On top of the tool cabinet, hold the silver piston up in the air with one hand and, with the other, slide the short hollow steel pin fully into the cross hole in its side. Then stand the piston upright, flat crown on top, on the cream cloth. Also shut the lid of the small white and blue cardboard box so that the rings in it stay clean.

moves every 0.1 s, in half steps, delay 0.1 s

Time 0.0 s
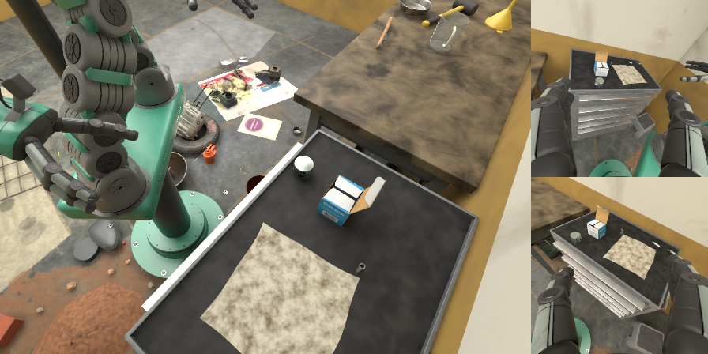C557 R442590309586550486497479402126t500425646i512574647m488574647e390538379 L476582415543529415419472449126t500575645i512426647m488426647e387541483

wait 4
R522506496502502503500t500503500i500497500m500497500e516496498 L510508490504504499500t500497500i500504500m500504500
R545512490504504505500t500509500i500491500m500491500e544490493 L519516479510508497500t500491500i500509500m500509500
R553514489505506506500t500512500i500488500m500488500e561488493 L523520474512510496500t500488500i500512500m500512500
R546514489503506508500t500511500i500489500m500489500e561494496 L520518476510508497500t500489500i500511500m500511500e542488490
R542512490502506506500t500508499i500490499m500490499e550498498 L518518477509506499500t500492500i500511500m500511500e537488486
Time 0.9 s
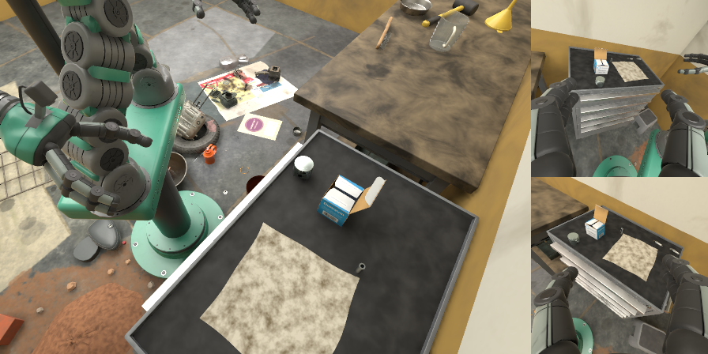C557 R449592308584552486495481402115t500433646i512565647m488565647e397536378 L480585412540533415416476451115t500567646i512435647m488435647e394539484

R541512488504506505500t500506500i500489500m500489500e545504497 L518518477509506499500t500494500i500511500m500511500e536490489
R539512489504506505500t500505500i500489500m500489500e543506498 L518516477508508497500t500495500i500511500m500511500
R540512491504504505500t500506500i500488500m500488500e540510501 L519516479509508496500t500494500i500511500m500511500
R543512491504504505500t500507500i500489500m500489500e537514503 L519516479510506497500t500493500i500504500m500504500
R543512491504506505500t500508500i500489500m500489500e534516503 L519516479510506497500t500492500i500504500m500504500
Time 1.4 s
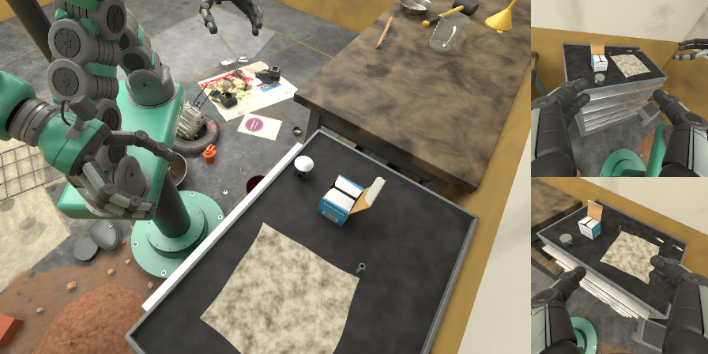C557 R459595305580557484492484402088t500444646i512549647m488549647e408537376 L484589406535539415412482456088t500556646i512451647m488451647e404537482

R542512490502506506500t500509500i500488500m500488500e531518505 L519516479510508497500t500491500i500504500m500504500
R541512488502506506500t500509500i500488500m500488500e522516504 L521518478509508496500t500501500i500502500m500502500
R543512488502506506500t500509500i500488500m500488500e512510499 L521520475510508497500t500503500
R552514490505506506500t500509500i500494500m500494500e506506495 L523522471512510496500t500498500i500502500m500502500
R558516488506508508500t500510500i500494500m500494500e513504491 L525522467514510495500t500495500
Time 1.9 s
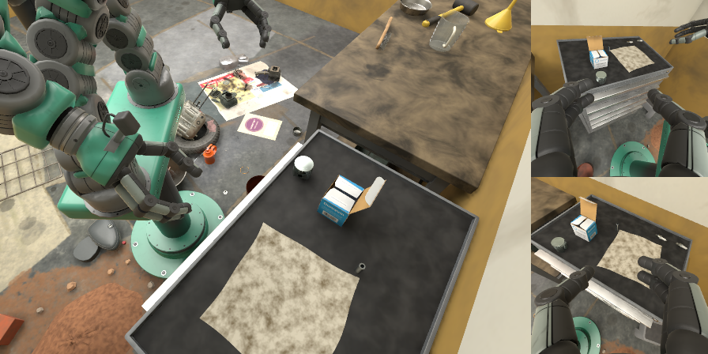C557 R470599302577562482488486402058t500457646i512532647m488532647e415540376 L490594400530546417409488460078t500550646i512455647m488455647e414535477

R561518486506508508500t500512500i500496500m500496500e522506486 L529524465514510495500t500494500
R574524483505510511500i500499500m500499500e539508482 L537530459518514494500t500492499i500506499m500506499
R592528478507512513500t500503499i500495499m500495499e561512476 L544538448523518494500t500501500i500500499m500500499
R607530474508512514500t500503500i500499500m500499500e581516472 L549544442525520494500t500500499i500499500m500499500
R611532472509514513500t500502500i500498500m500498500e593520468 L551544441525520494500t500501500
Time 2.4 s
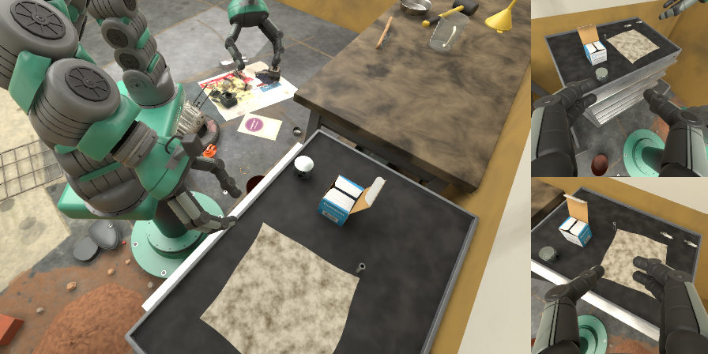C557 R488604298569570481483491402039t500470646i512526647m488526647e424542371 L498601390522558421404497471066t500543646i512460646m488460646e429533465

R609532473509514513500t500506499i500497499m500497499e594524467 L551544441524518492500
R607532474509514513500t500503500i500501500m500501500e594526462 L553544440526518491500
R608532472509512513500i500501500m500501500e593528455 L550544439526520491500
R608532472508512511500e590528450 L550544439524520492500
R607536470509512513500e586530441 L551546441524520492500
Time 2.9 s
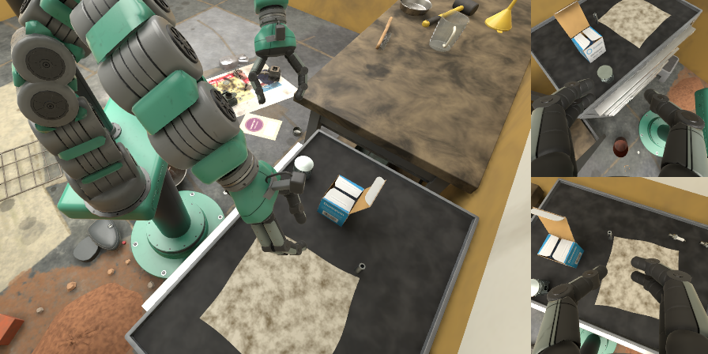C557 R516612291557580480472496404033t500474645i512524646m488524646e449548362 L511613375513574434401507489070t500544646i512457647m488457647e448535441

R606538473510512510500e579530435 L553550440524520492500
R597548477510512510500e571534434 L547550442521518492500
R587556484509510509500 L539552448518516494500
R566562492506508505500 L532550455514512495500
R544564503e528520475 L523550466509508496500
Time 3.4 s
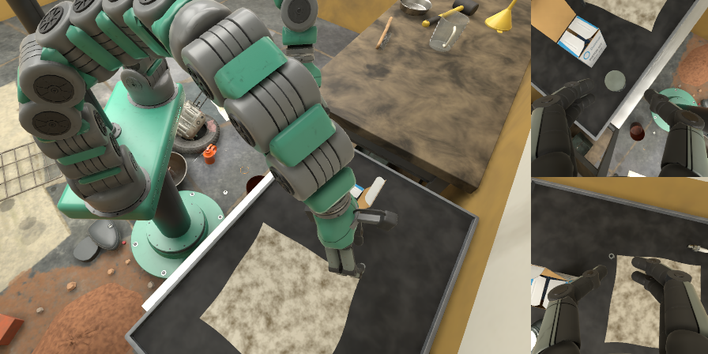C557 R542625287545587481463499407034t500474646i512525646m488525646e470558348 L523626360507586449401513509070t500544646i512457647m488457647e463544419

R522556506502502499500e515506489 L512542476
R511548509e510506497 L506540484
R502532503 L501526492500500500500
L500510497
L500500500
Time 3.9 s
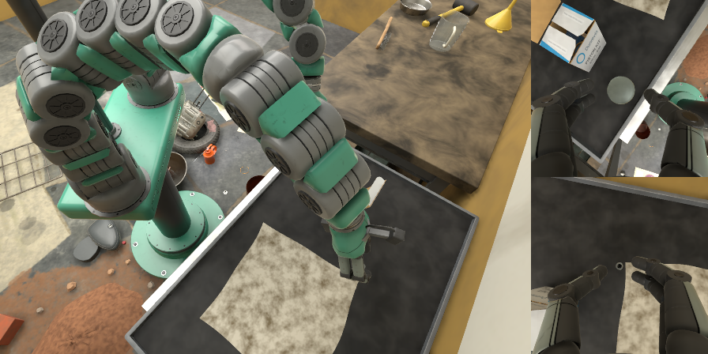C557 R549638289543588482461500408034t500474646i512525646m488525646e475562344 L526637354506588453402514513070t500544646i512457647m488457647e469551412

R499498498
R499500498t500501500i500499500m500499500 Lt500499500i500501500m500501500
R502510499t500505500i500495500m500495500 L499514498500498500500t500498500
R504524499e506500491 L500532497500496500500t500490499i500508499m500508499
R507534500t500503499i500498500m500498500e509502489 L501546494t500497500i500503500m500503500
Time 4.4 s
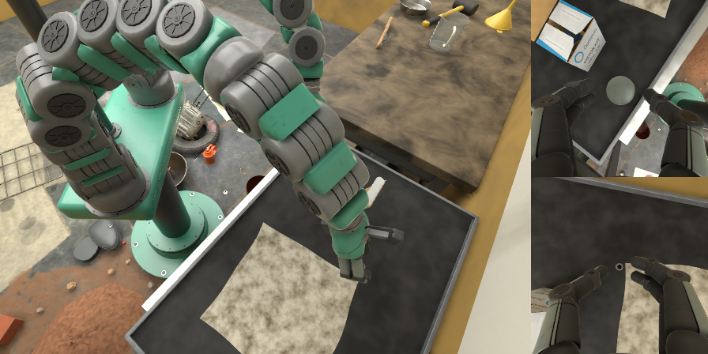C557 R549640288544588482461500408029t500477646i512523646m488523646e475562345 L526639354507588453402514512068t500543646i512458647m488458647e469552412

R504538499t500501500 L502548496500498500500t500492499i500507500m500507500
R503532498i500499500m500499500 L502542496t500502500i500499500m500499500
R502524499 L500534497i500499500m500499500
R502514499 L499522498
hold
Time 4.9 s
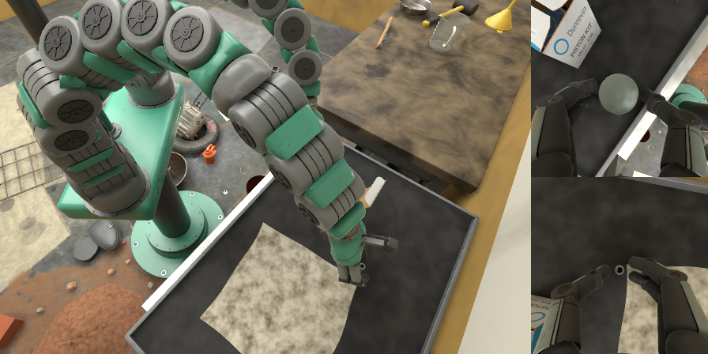C557 R550647288544588482461500408025t500479645i512520646m488520646e477564343 L526649353507588453402514511060t500539645i512462646m488462646e471556410

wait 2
Lt500502500
Rt500504500i500497500m500497500 Lt500497500i500504500m500504500
Rt500505500i500496500m500496500 Lt500495500i500505500m500505500
Rt500505500i500496500m500496500
Rt500505500i500496500m500496500 Lt500496500i500505500m500505500
Rt500505500i500496500m500496500 Lt500496500i500505500m500505500
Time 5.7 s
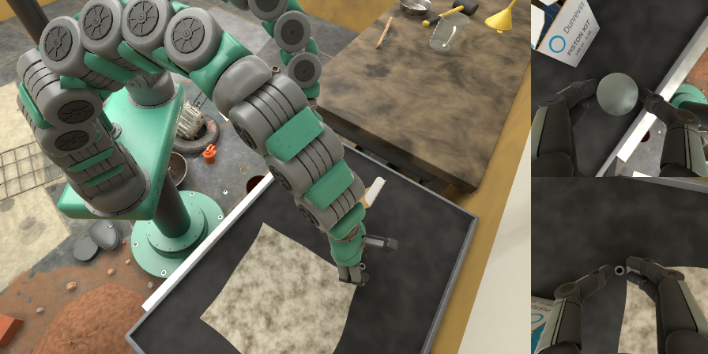C557 R550648288544588482461500408017t500483645i512517646m488517646e477564343 L526650353507588453402514511053t500535645i512465646m488465646e471557410

Rt500505500i500496500m500496500 Lt500496500i500505500m500505500
Rt500505500i500495500m500495500 Lt500496500i500505500m500505500
Rt500505500i500495500m500495500 Lt500501500i500499500m500505500
Rt500501500i500495500m500495500 Lt500492499i500506499m500506499
Rt500502498i500499499m500499499 Lt500480494i500515496m500514496
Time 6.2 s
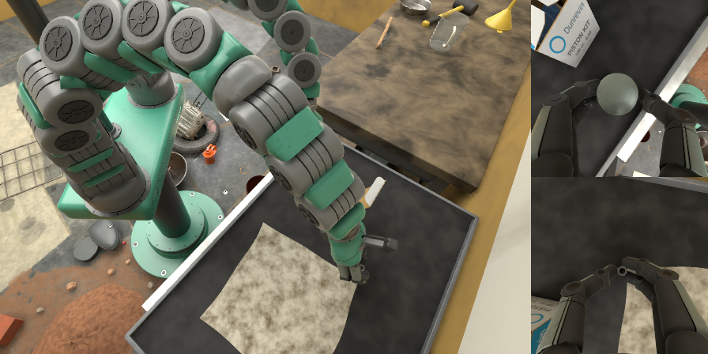C557 R550648288544588482461500408006t500489646i512512647m488512647e477564343 L526650353507588453402514511046t500533645i512469647m488470647e471557410

Rt500506497i500497498m500497498 Lt500468488i500524493m500521493
Rt500508496m500497498 Lt500469488m500523493
Rt500506498 Lt500469488i500525493m500524493
Ri500497499m500496499
hold
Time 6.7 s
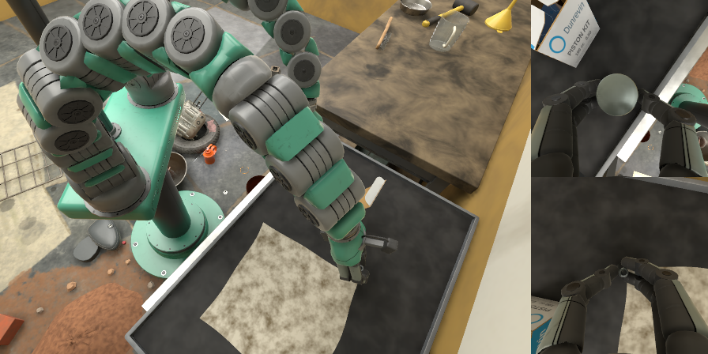C557 R550648288544588482461500408003t500491645i512511646m488511646e477564342 L526650353507588453402514511042t500530645i512470646m488471646e471557410

hold
R497500502m500496498 L500494500
R494502505 L500488500
R491502504 L500484500
R491502504 L500482500
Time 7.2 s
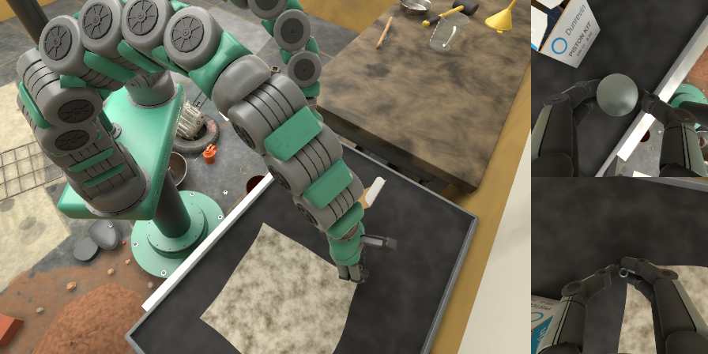C557 R550648288544588482461500408003t500491645i512510646m488511646e477564343 L526648353507588453402514511042t500530645i512471646m488471646e471556410

R490502503 L500480500
R491498501 L499478498
R496476501 L498476497
R500450500503500500500 L498474494500502500500
R496426501509498499500 L499472491
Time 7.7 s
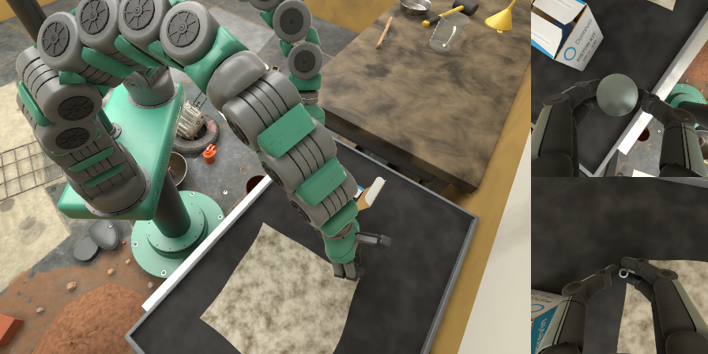C557 R548646289544588482461500408003t500491645i512510646m488511646e476563345 L526643352507588453402514511042t500530645i512471646m488471646e470554410

R488416504518496497500 L499472488500504500500
R476432508527496493500 L497470485
R464462511534496493500 L496472484500504500500
R458484513539494492500e461468439 L493474483500504500500
R460490516539494492500 L494476482500506500500
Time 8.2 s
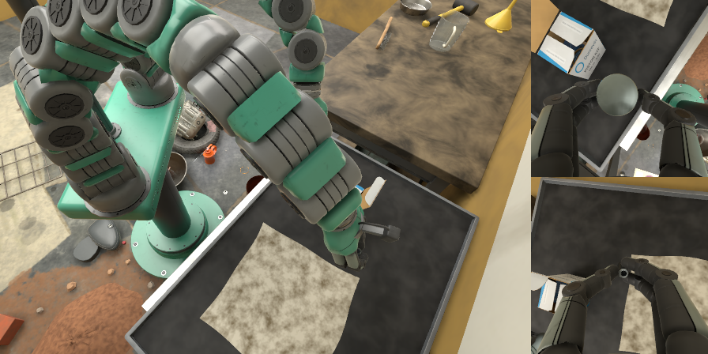C557 R543630291548588498464517408003t500491645i512510646m488511646e467551336 L525636349506588453402514514042t500530645i512471646m488471646e469552410

R459492515539494492500 L495476479
R457496516539494492500 L496476478500504500500
R457496516539494492500 L494478477498506501500
R460494516537494493500 L493482480498506501500
R458494518537492493500 L493486480500506500500
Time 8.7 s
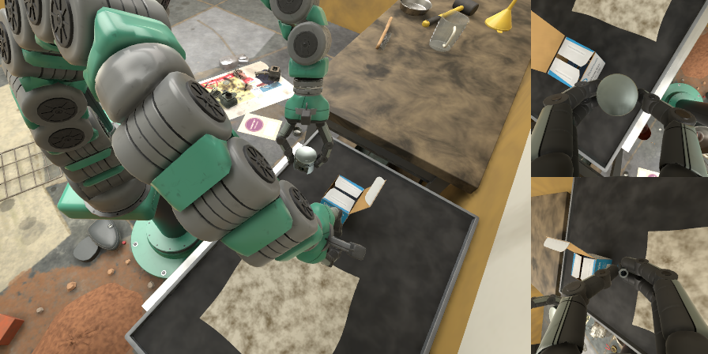C557 R533628296554579528471549418003t500491645i512510646m488511646e457546320 L524630344504588453403514518042t500530645i512471646m488471646e468551408

R457496516539492492500 L495486479500506500500
R458498513539494492500 L495486479500506500500
R457496516539494492500e472518434 L496486481
R457494516539494492500 L494488482500504500500
R458496518539492492500 L494488482498504501500
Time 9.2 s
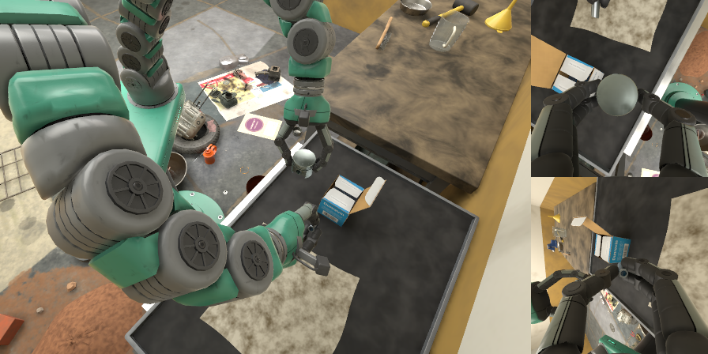C557 R522626301557562554479575437003t500491645i512510646m488511646e448547303 L522626339502588453404514523042t500530645i512471646m488471646e469551406

R460498516539492492500 L493488483498504501500
R458498518539492492500 L494488485499504498500
R457498516539494492500 L497488485499504498500
R457498516537494493500 L497490485500504500500
R460496516536494491500e465542434 L496492488500504500500
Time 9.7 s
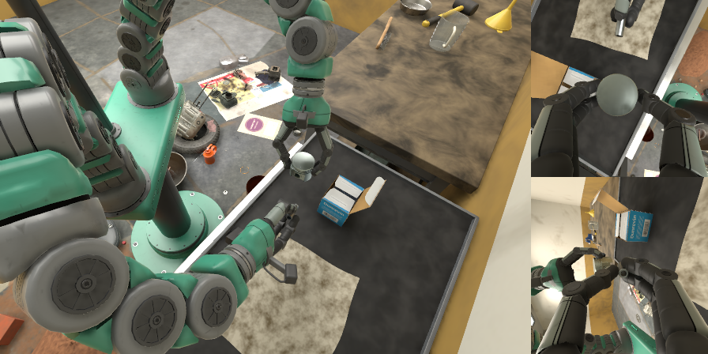C557 R512624306558536573488593464003t500491645i512510646m488511646e441555287 L521624335500588452405514526042t500530645i512471646m488471646e470551404

R464498519534494493500e458546432 L496492488
R471498521530494493500e462548441 L497492490500502500500
R479500522525494494500 L497494490500502500500
R493500527516496496500 L499494491500502500500
R505500531509498499500 L497494492500502500500
